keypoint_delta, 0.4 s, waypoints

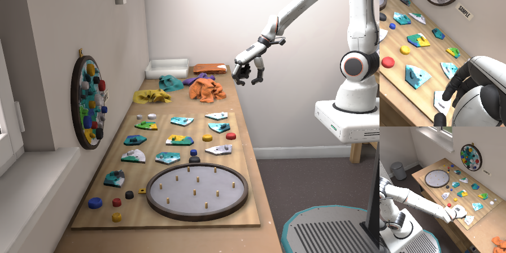R 246 500 1722, 0 100 -1, -99 0 -17, 14, tips 24 42 155, 25 92 156, 9 62 105, -14 57 94, -30 55 85. Base. Camera 679, -2 37 93, 100 4 0

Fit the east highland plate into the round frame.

R498501500505499501496500499t500500500i500500499m500500500r500500500l500500500 B600496453
